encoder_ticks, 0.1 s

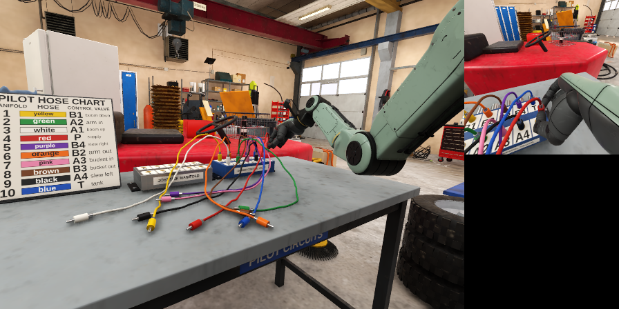R joints 39 36 80 26 -72 20, 736 -353 959, 42 42 -80, 71 -71 0, 3, tips 22 40 129, 24 70 131, 8 55 75, -14 52 67. Torso joints 610. Camera 133 435 1100, 71 -68 -18, -69 -73 4
2494,2457,2954,2344,1228,2279,3,22,40,129,24,70,131,8,55,75,-14,52,67,610

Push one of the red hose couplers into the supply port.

2485,2446,2931,2349,1274,2285,0,25,61,116,29,50,118,8,55,76,-14,52,67,610
